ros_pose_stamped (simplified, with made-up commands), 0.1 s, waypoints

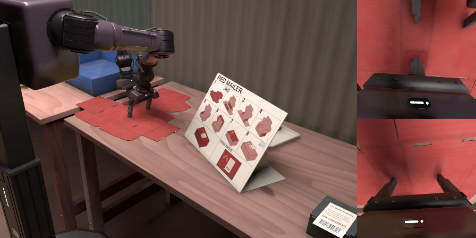R 505 10 17, 0 27 -96, -100 0 0, 110. L 558 114 23, 0 -21 -98, -100 1 0, 0. Base. Camera -518 -1087 724, 69 57 -45, 64 -77 1
right_pose: {position: {x: 0.5047, y: 0.0100, z: 0.0169}, orientation: {x: -0.701, y: 0.700, z: 0.095, w: 0.095}}
right_gripper: {position: 0.1100}
left_pose: {position: {x: 0.5576, y: 0.1142, z: 0.0231}, orientation: {x: 0.701, y: -0.705, z: 0.074, w: 0.073}}
left_gripper: {position: 0.0000}
base: {forward: 0.0000, left: 0.0000, turn_left: 0.000}

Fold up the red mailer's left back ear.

right_pose: {position: {x: 0.5034, y: 0.0093, z: 0.0067}, orientation: {x: -0.702, y: 0.701, z: 0.093, w: 0.089}}
left_pose: {position: {x: 0.5583, y: 0.1137, z: 0.0207}, orientation: {x: 0.701, y: -0.705, z: 0.075, w: 0.073}}
left_gripper: {position: 0.0003}
base: {forward: -0.0002, left: -0.0006, turn_left: 0.000}
